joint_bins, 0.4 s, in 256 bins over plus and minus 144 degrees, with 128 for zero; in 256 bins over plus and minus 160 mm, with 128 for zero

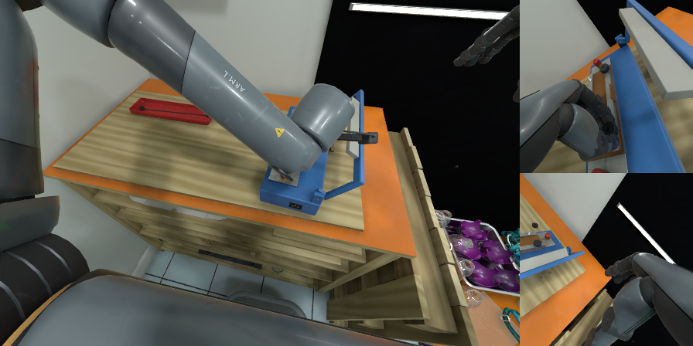R joints 46 92 -9 118 95 -85 28, 522 -304 320, 0 0 -100, 97 26 0, 96, tips 17 -13 122, 29 106 123, 6 107 125, -18 107 121. L joints 126 45 -112 132 72 -67 125, 472 -22 113, 0 0 -100, -98 -18 0, 15, tips 17 -30 123, 25 -63 125, 6 -61 124, -13 -40 59. Torso joints 595. Base. Camera 123 14 482, 59 12 -80, 19 -98 0

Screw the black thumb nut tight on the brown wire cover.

128 128 128 128 128 128 128 255 128 128 128 128 128 128 128 128 128 128 128 128 126 140 122 129 120 156 87 1 128 128 128 128 129 127 128 128 128 128 127 127 127 128 128 128
